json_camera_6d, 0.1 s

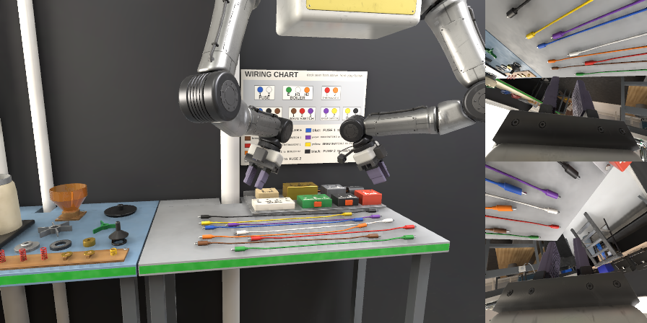R 429 48 962, 48 88 3, 62 -37 69, 26. L 33 60 892, -40 91 -13, 84 31 -44, 26. Base. Camera 368, 0 -98 -19
{"right": {"position": [0.429, 0.048, 0.962], "rotation": [-0.619, 0.315, 0.720, 0.620, -0.368, 0.693], "gripper": 0.026}, "left": {"position": [0.033, 0.060, 0.892], "rotation": [0.356, 0.284, 0.890, 0.844, 0.311, -0.437], "gripper": 0.026}, "base": [0.000, 0.000, 0.000]}

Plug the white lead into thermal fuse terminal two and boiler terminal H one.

{"right": {"position": [0.432, 0.050, 0.959], "rotation": [-0.655, 0.427, 0.624, 0.496, -0.380, 0.781], "gripper": 0.026}, "left": {"position": [0.028, 0.063, 0.885], "rotation": [0.420, 0.396, 0.817, 0.763, 0.333, -0.554], "gripper": 0.026}, "base": [0.000, 0.000, 0.000]}
